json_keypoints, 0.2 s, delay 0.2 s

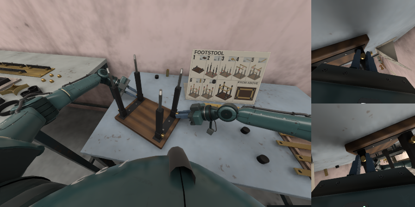R 457 -46 58, 25 79 -57, -90 40 16, 16. L 570 216 57, 9 -81 -58, 76 -32 57, 16. Base. Head 10 46. Camera 109 14 483, 68 12 -72, 17 -98 0
{"right": {"points": [426.7, -140.1, 125.7, 472.9, -53.1, 54.9, 440.2, -38.6, 60.6]}, "left": {"points": [559.1, 312.6, 126.5, 583.6, 209.7, 66.9, 556.2, 221.5, 46.4]}, "base": [0.0, 0.0, 0.000], "head": [0.175, 0.802]}

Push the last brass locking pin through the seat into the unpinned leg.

{"right": {"points": [427.3, -138.0, 125.6, 479.5, -53.6, 53.8, 434.9, -33.8, 61.7]}, "left": {"points": [559.2, 311.2, 125.6, 588.0, 205.5, 70.7, 550.7, 221.6, 42.5]}, "base": [0.0, -0.1, 0.000]}
